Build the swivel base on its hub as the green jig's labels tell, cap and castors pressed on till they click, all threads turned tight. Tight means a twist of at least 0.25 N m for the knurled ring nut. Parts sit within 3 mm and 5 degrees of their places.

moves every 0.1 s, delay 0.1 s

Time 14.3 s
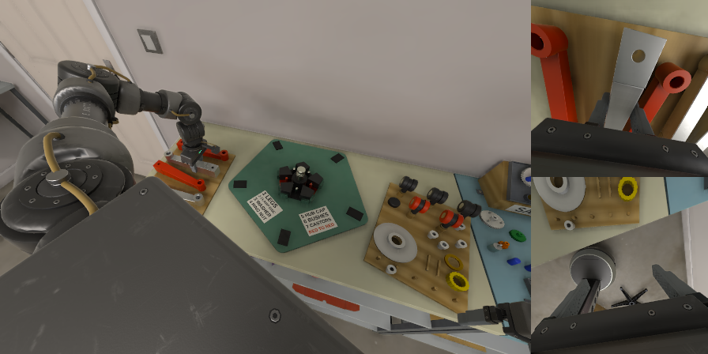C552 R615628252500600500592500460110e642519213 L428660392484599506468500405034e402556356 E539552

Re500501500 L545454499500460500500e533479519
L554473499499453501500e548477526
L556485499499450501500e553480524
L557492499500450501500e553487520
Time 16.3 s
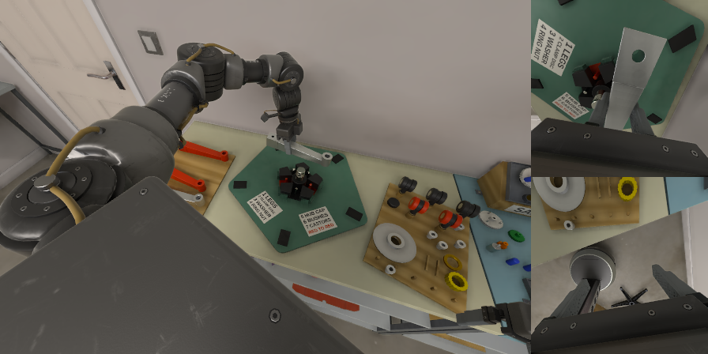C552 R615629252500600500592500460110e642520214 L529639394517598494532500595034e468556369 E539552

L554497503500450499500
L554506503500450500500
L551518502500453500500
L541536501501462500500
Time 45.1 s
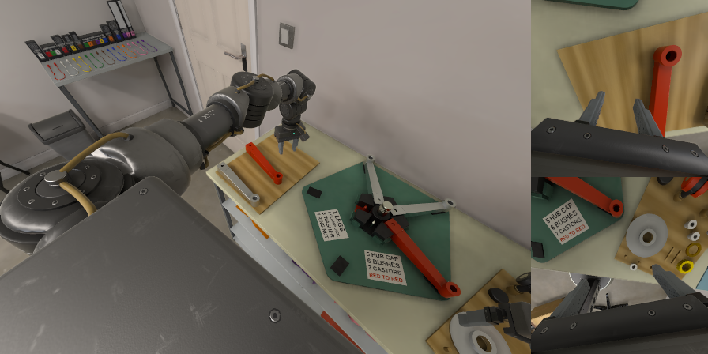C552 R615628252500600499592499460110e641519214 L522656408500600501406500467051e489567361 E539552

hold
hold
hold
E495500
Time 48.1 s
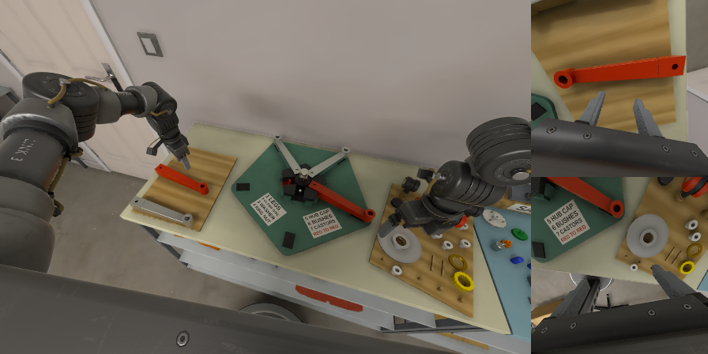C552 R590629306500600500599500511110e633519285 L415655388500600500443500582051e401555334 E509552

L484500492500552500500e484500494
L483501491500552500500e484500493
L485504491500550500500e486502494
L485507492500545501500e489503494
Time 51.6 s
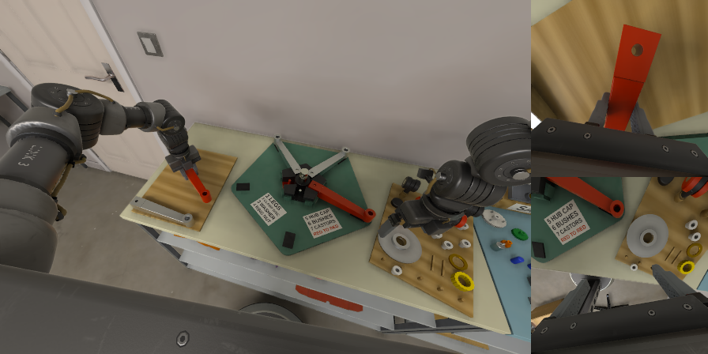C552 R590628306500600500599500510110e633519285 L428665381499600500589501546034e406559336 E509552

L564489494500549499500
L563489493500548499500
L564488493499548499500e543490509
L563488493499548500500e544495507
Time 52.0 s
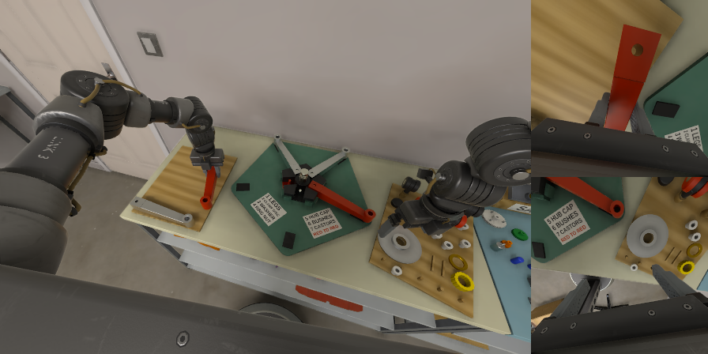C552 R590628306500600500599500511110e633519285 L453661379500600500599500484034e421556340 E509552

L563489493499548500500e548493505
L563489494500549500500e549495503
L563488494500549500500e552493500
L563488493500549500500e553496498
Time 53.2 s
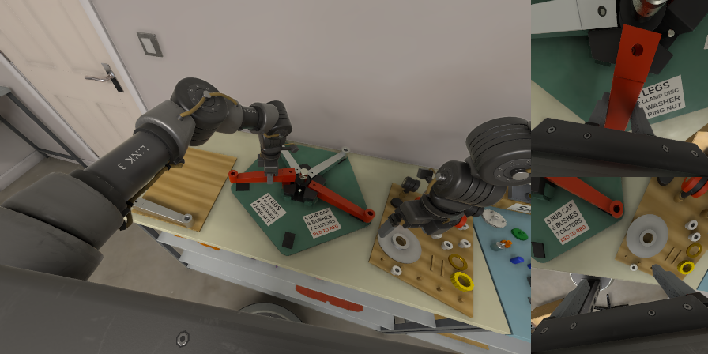C552 R590629306500600500599500511110e633519285 L503660374499600500505500400034e465559336 E509552

L500499499
L501499499500501500500
hold
hold
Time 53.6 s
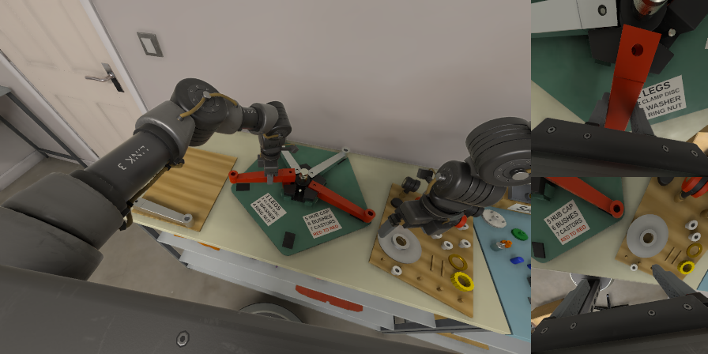C552 R590629306500600500599500511110e632519285 L503660374499600500504500400034e464559336 E509552

hold
hold
hold
L500504500501500501500
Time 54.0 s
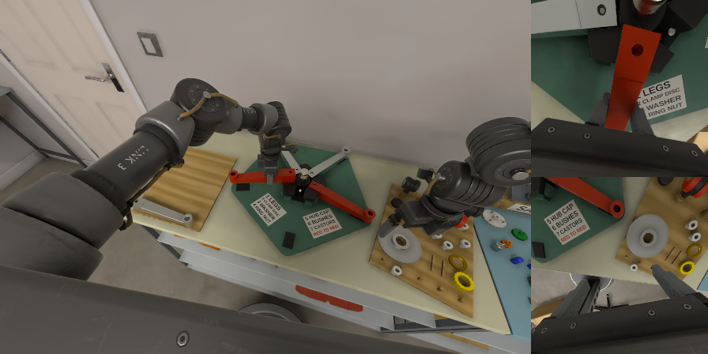C552 R590629306500600500599500510110e633519285 L503660374499600500504500400034e465559336 E509552

L500509500
L500514499e504517497
L500514500
L499515500
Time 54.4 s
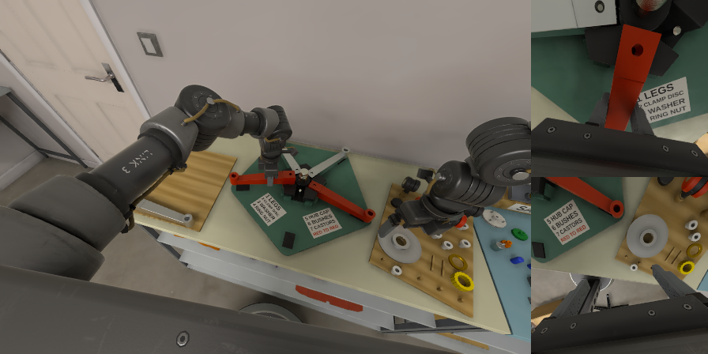C552 R590628306500600500599500511110e633519285 L503665374499600500504500400034e466564335 E509552

L499515500
L499515499
L499513500
L499508500
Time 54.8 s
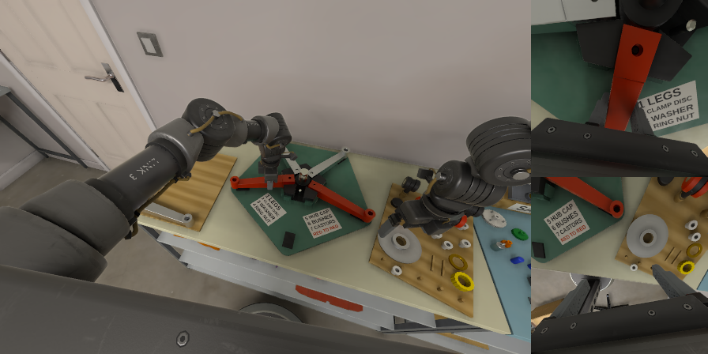C552 R590628306500600500599500511110e633519285 L503670374499600500504500400034e468569334 E509552

hold
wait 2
L499500500500500500517
L499497500
L499484499
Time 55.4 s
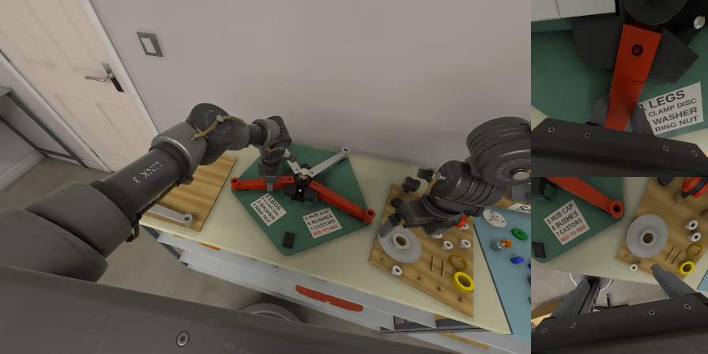C552 R590628306500600500599500511110e633519285 L503672374499600500504500400034e468570333 E509552

L497468499500498500500
L487455495500490500500
L472451492499479500500e450465518
L454462487499465500500
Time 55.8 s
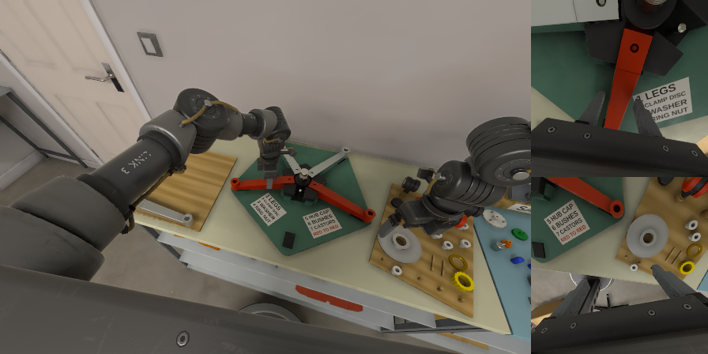C552 R590629306500600500599500511110e632519285 L500660373499600501511501401051e457558338 E509552

L439478483499455500500
L432492481500450500500
L430497480500448500500
L432499480500448499500
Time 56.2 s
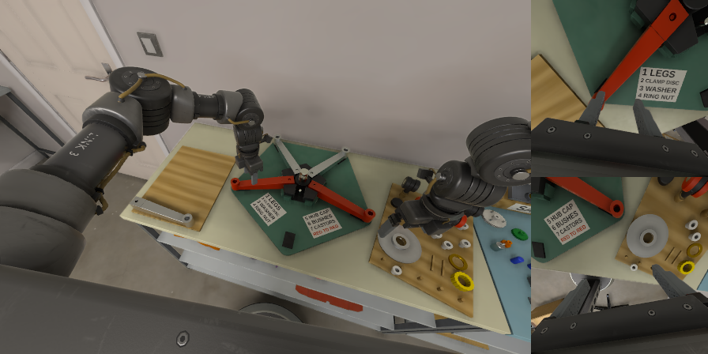C552 R590628306500600500599500511110e633519285 L479651367499600500563501422051e428557340 E509552

L433499480500449499500
L432499481500449500500e434498483
L432498481499449500500e437493479
L432498481499448500500e438494474
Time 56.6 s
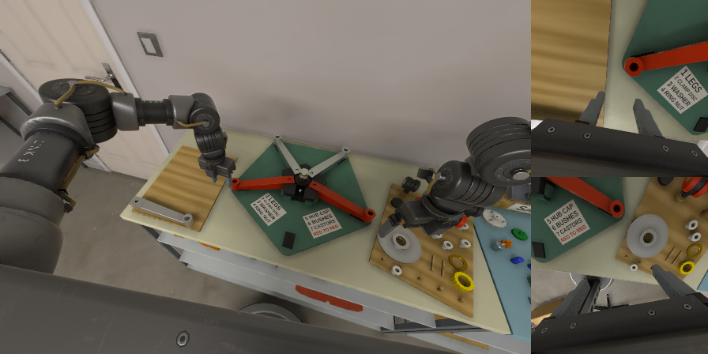C552 R590629306500600500599500511110e633519285 L453651360500600500598500478051e401557334 E509552

L432499480500448500500e437499468
L432499481500449500500
L432498481500449500500
L433499481500449500500
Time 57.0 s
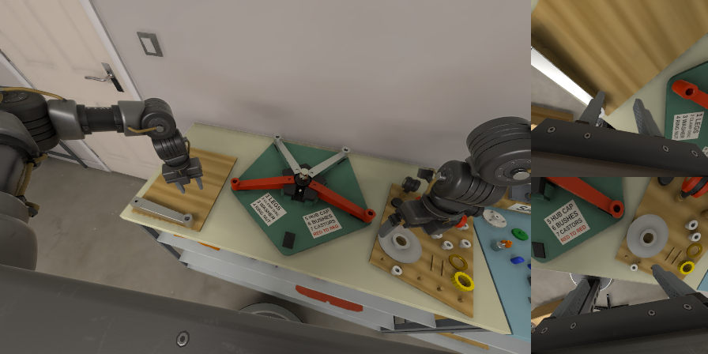C552 R590628306500600500599500511110e633519285 L428650352500600500590499544051e378556321 E509552

L434502481500450500500
R500500500499500500500 L439512483500453500500
L447523485500460500500
L465528491499474501500
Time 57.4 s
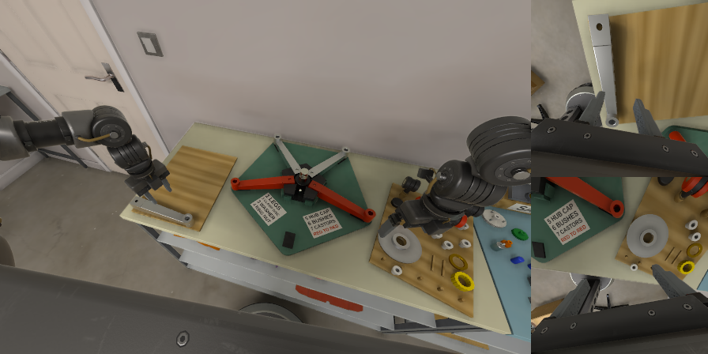C552 R590628306500600500599500510110e633519286 L404652346500600501546499589051e363559306 E509552

L484526496
L498516500500498500500
L501508500
hold
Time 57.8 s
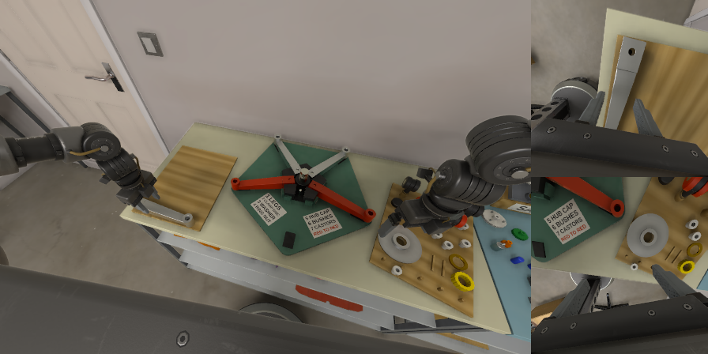C552 R590628306500600499599500510110e633519285 L397661344500600500531500595051e362562304 E509552

hold
L500500499500500500500
hold
hold
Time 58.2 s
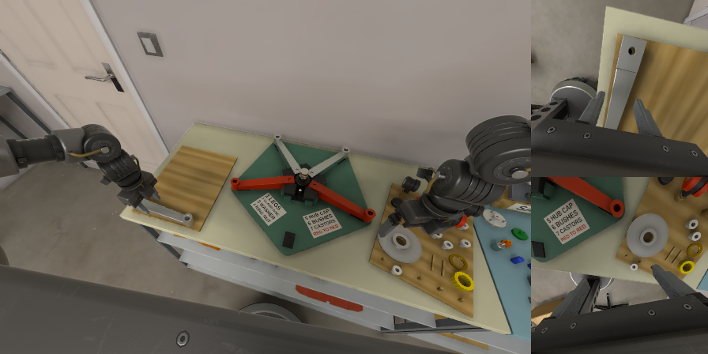C552 R590628306500600500599500511110e633519286 L397661344500600500531500595051e362562304 E509552

hold
hold
L499514501
L499527501
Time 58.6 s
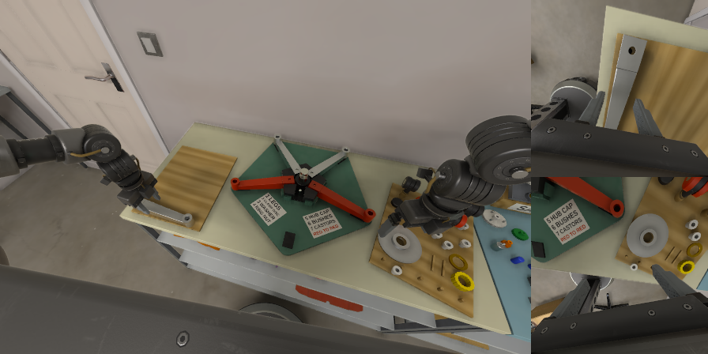C552 R590628306500600500599500511110e632519285 L397661344500600500531500595051e362562304 E509552

L499534501
L500528501
L500518500
hold
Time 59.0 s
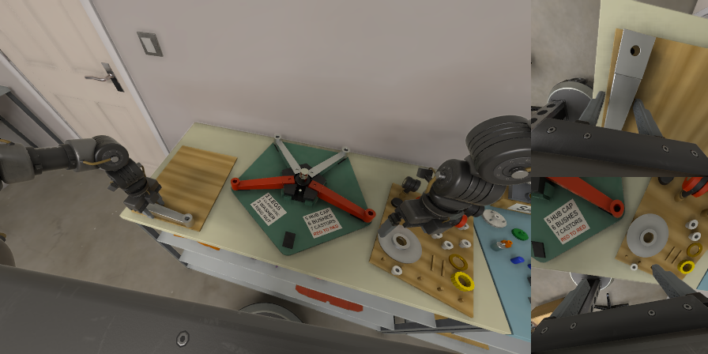C552 R590628306500600500599500511110e633519285 L397672344500600500531500595051e365568306 E509552

L500501500
hold
L500500500500500500471
hold
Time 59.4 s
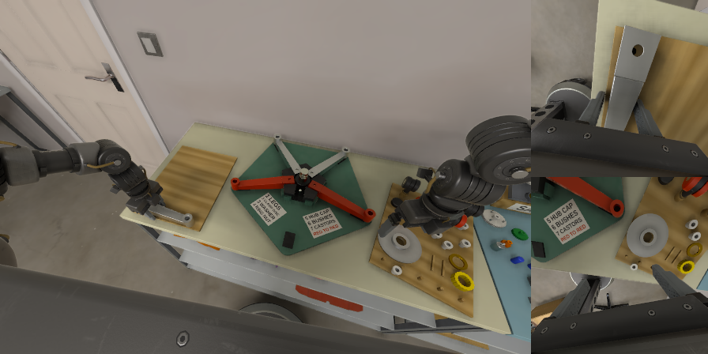C552 R590628306500600500599500510110e632519286 L397673344500600500531500595051e365568306 E509552

L500500500
hold
hold
hold
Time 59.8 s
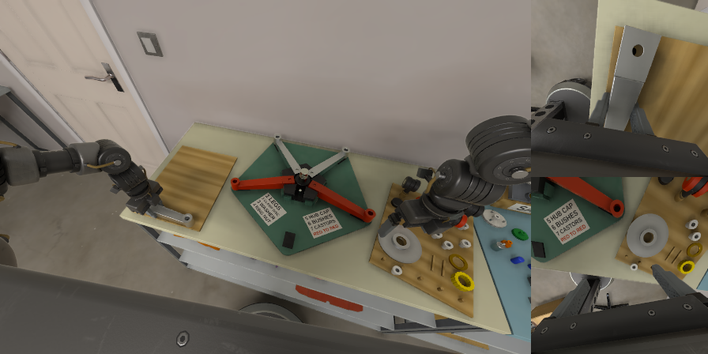C552 R590628306500600500599500511110e632519285 L397674344500600500531500595034e365568306 E509552

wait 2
L505485500500502500500
L513471500500504500500
L535465501500511500500
L555470499500518500500e521490525
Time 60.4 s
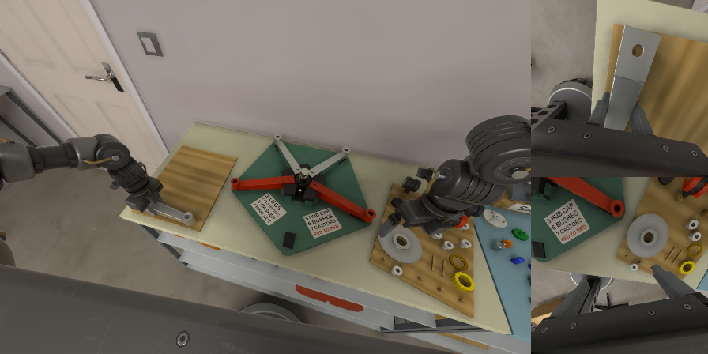C552 R590628306500600500599500511110e633519285 L402666344500600500537500593034e366565307 E509552

L572479499500524500500e535495536
L576486500500525500500e543500539
L578492499499526500500e550503540
L577493499499526499500e557504539
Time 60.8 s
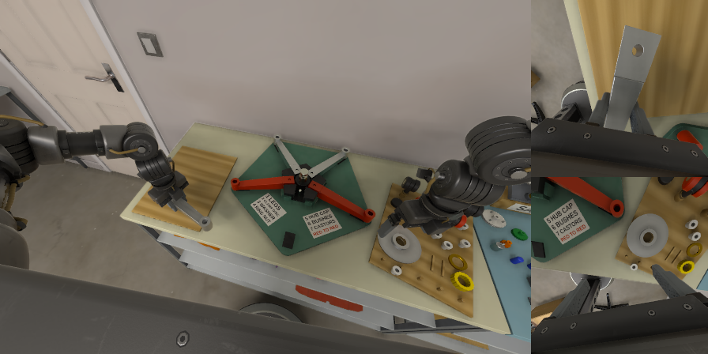C552 R590629306500600500599500510110e632519285 L429660344500600500564500577034e380565321 E509552

L577493499499526499500e562501537
L577493499500526499500e567493535
L577493499500526499500e571490531
L577492499500525500500e572491525
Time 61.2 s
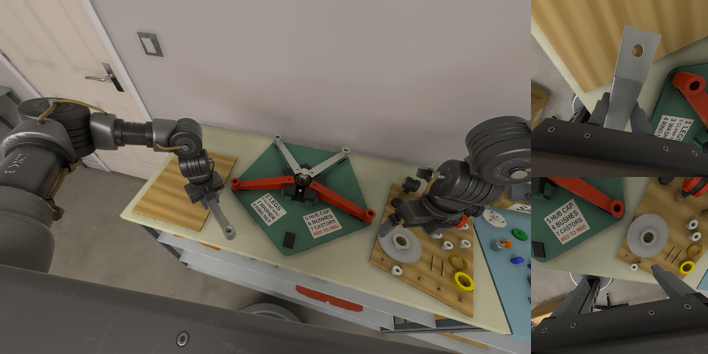C552 R590628306500600500599500510110e633519285 L458658344500600500586500551034e405563335 E509552

L577492499500525500500e572497518
L577492499500526499500e575497513
L576492499500526499500e576495508
L577492499499526499500
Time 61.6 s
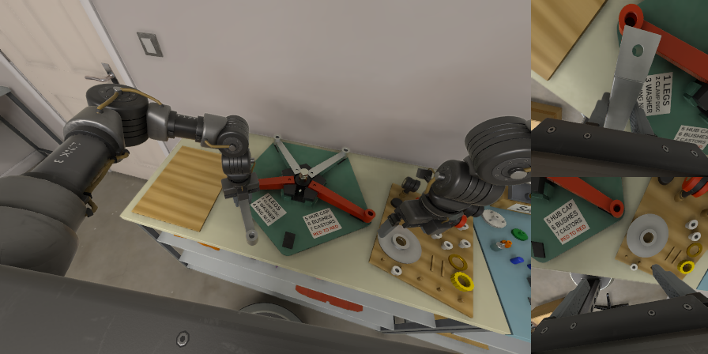C552 R590628306500600500599500510110e632519285 L487656344500600499598500519034e432562340 E509552

L577492499500525500500
L576493499500525500500
L574498498500524500500
L566504499500522500500
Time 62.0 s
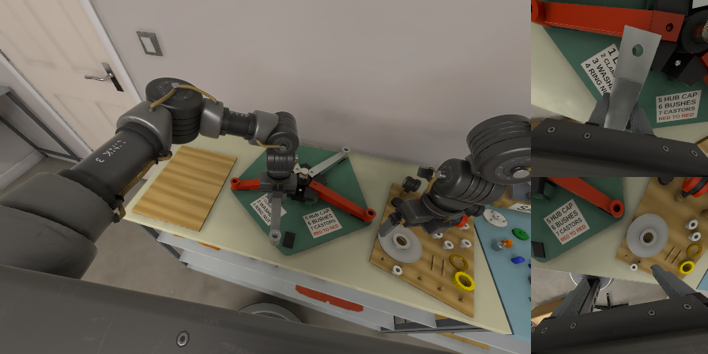C552 R590628306500600500599500511110e632519285 L515653344499600499599501486034e461559337 E509552

L545511499500515499500
L521516500
L504514501500502499500
L497507501
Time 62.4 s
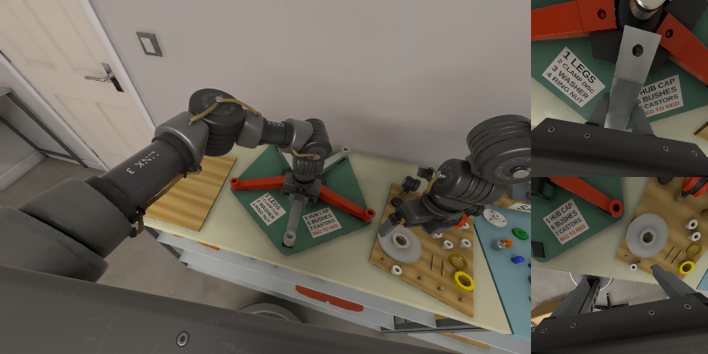C552 R590628306500600500599500511110e632519285 L527658344500600499596500473034e474563332 E509552

L498501500
hold
hold
L500499500
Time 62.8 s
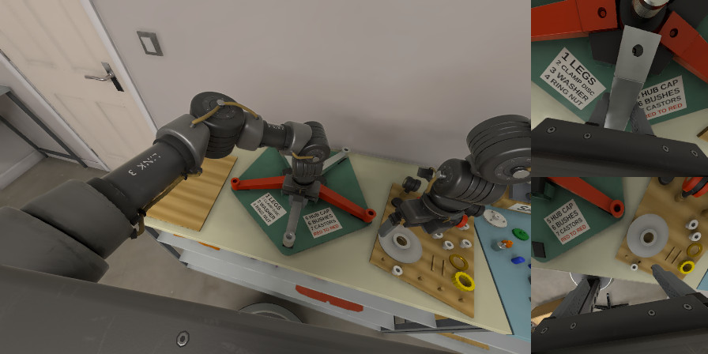C552 R590628306500600500599500510110e632519285 L527659344500600499596500472034e474563332 E509552

hold
hold
hold
L500504499
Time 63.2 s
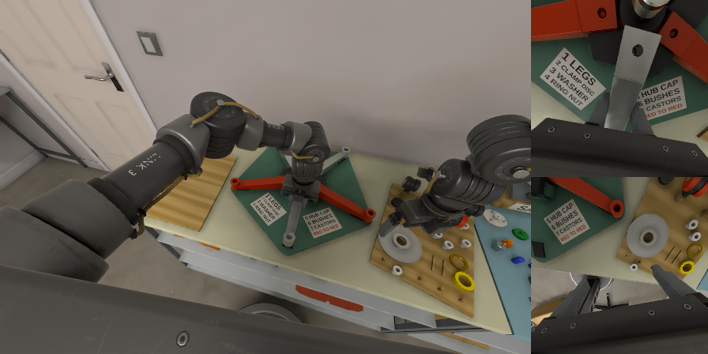C552 R590628306500600500599500511110e633519285 L527659344500600499596500473034e474563332 E509552

L500510499500499501500
L500514499
L500514499
L499514500
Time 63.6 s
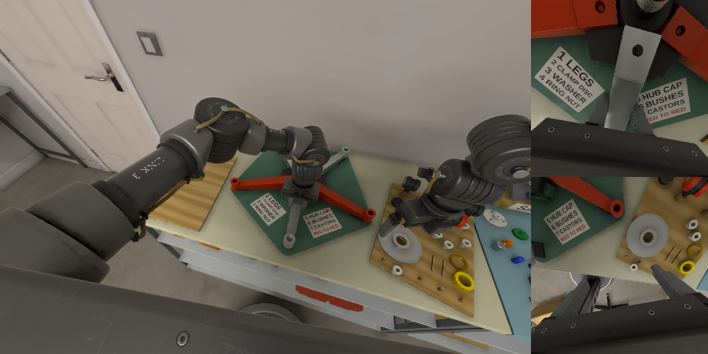C552 R590628306500600500599500510110e632519285 L527664344499600499596501473034e476567331 E509552

L499514500
L500514500
L500513499
L500508499
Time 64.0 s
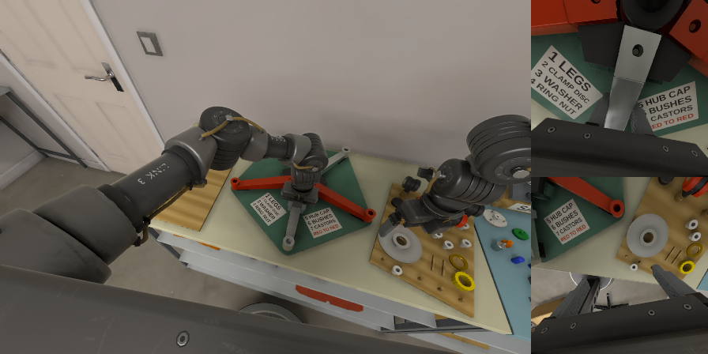C552 R590628306500600500599500510110e632519285 L527670344499600499596501473034e477571329 E509552

L500502500
L500499500
hold
hold
L500500500500500499517
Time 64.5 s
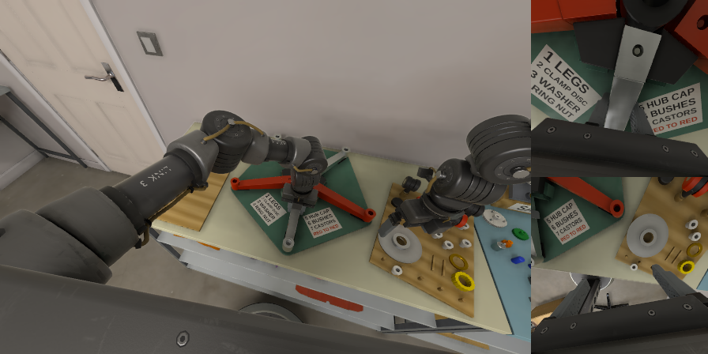C552 R590628306500600500599500511110e632519285 L527671344499600499596501473034e477571329 E509552

hold
hold
hold
L499492499
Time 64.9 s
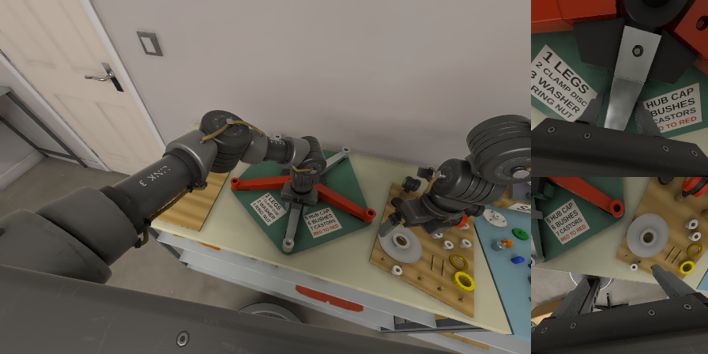C552 R590628306500600500599500511110e632519285 L527671344500600499596500473051e477571330 E509552

L500478500
L491463499
L476455497e469465519
L457457493
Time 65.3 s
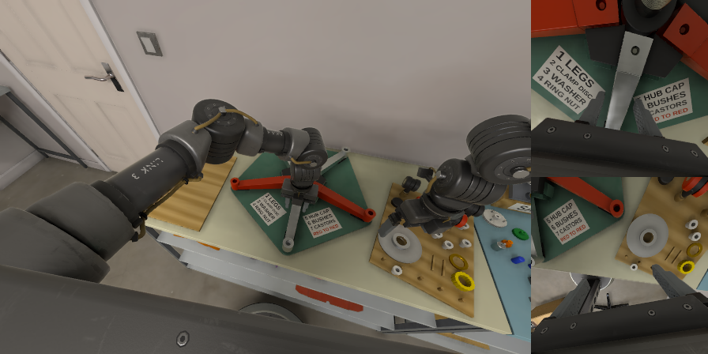C552 R590628306500600500599500511110e632519285 L524660343500600499596500473051e470564334 E509552

L443464491
L433471490
L430475490e432473513
Re501500499 L430476489e435468507
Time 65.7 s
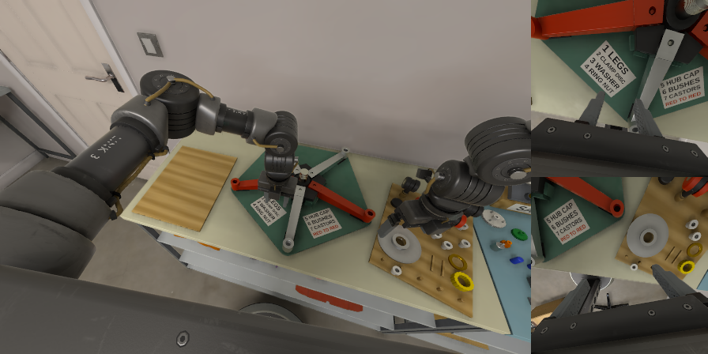C552 R590629306500600499599500511110e633519285 L502648340500600500596500473051e447554340 E509552

L430476489500500501500e435470502
L431476489e434474497
L429476489
L429476489
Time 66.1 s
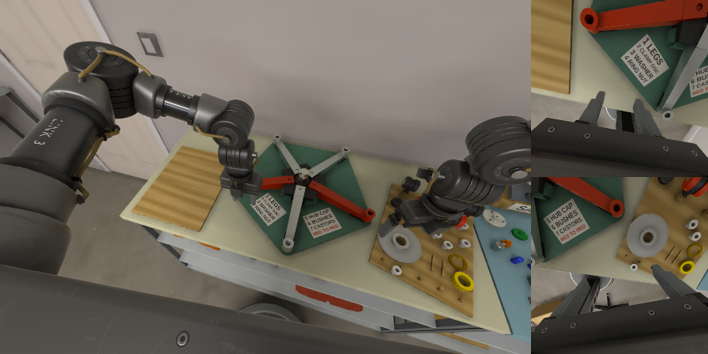C552 R590628306500600500599500511110e632519285 L476639336500600501596500473051e422543340 E509552

L430476489
L431477489
L432479489
L439485490
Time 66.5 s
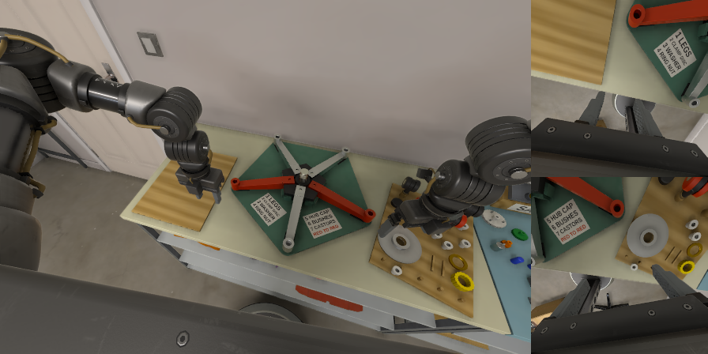C552 R590629306500600500599500511110e633519285 L450630332500600500596500473051e395537331 E509552

L453494492e453496473
L470501495e473499483
L486503498
hold
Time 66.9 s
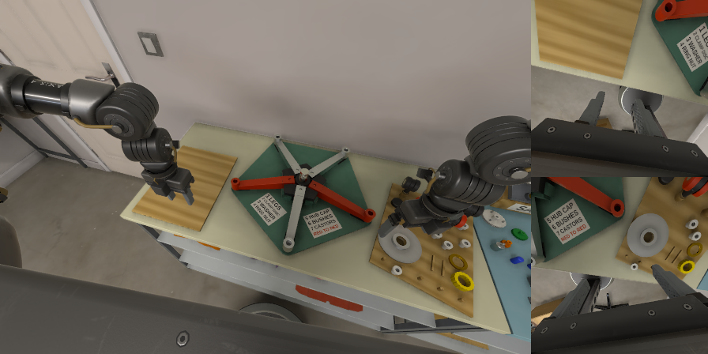C552 R590628306500600500599500510110e633519286 L437629330500600500596500473051e382537323 E509552

hold
hold
hold
R501499500
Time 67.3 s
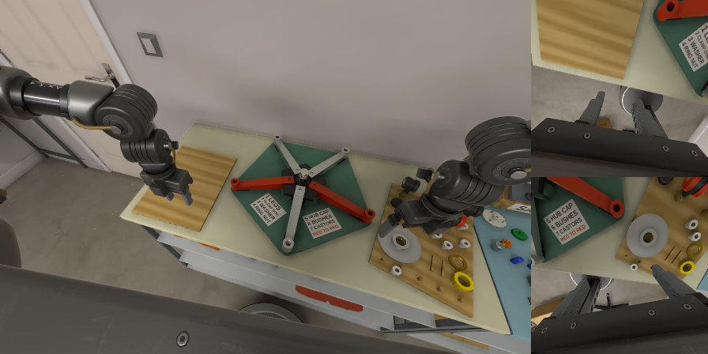C552 R590629306500600500599500511110e632519286 L437629330500600500596500473051e382537323 E509552

R504498500501501499500
R510497501501502498500
R515495501502503498500
R521493502502504497500e507491487
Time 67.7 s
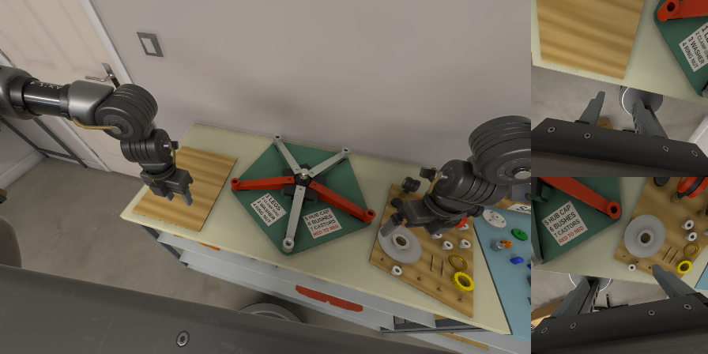C552 R593628306502600501600498508110e634519284 L437629330500600500596500473051e382537323 E509552

R526491502503505497500e508489483
R531489502503506496500e509487480
R535487500503507496500e511488476
R539486498504507495500e512488472
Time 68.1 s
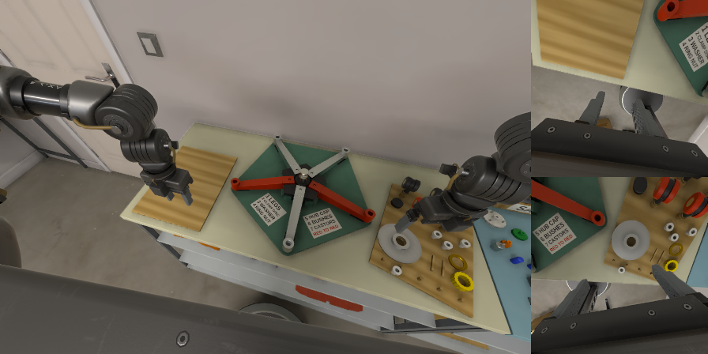C552 R604624307506600504600494501110e637514276 L437629330500600500596500473051e382537323 E509552

R542485496504508495500e513488469
R544485494504510496500e514489465
R546485491504511496500e515491462
R546486488505511497500e515495459
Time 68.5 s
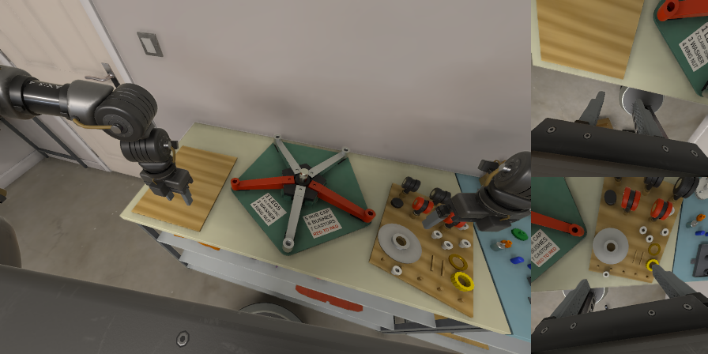C552 R620618305512599509599489488110e643510263 L437629330500600500596500473051e382537323 E509552

R545488484505511497500e516497456
R543490481504512498500e515501456
R540493479504512499500e515506454
R537497477504512501500e514510453
